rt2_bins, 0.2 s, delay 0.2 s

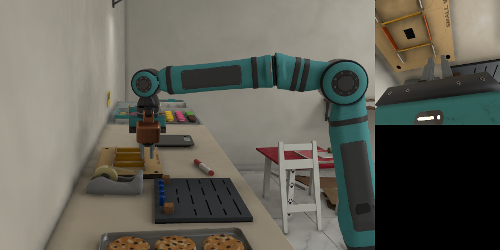R 608 -399 68, 0 0 -100, -95 31 0, 18. Base. Camera 999 682 404, -43 -88 -20, -90 43 3

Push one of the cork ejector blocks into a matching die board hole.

0 124 156 124 128 128 125 172 128 128 128
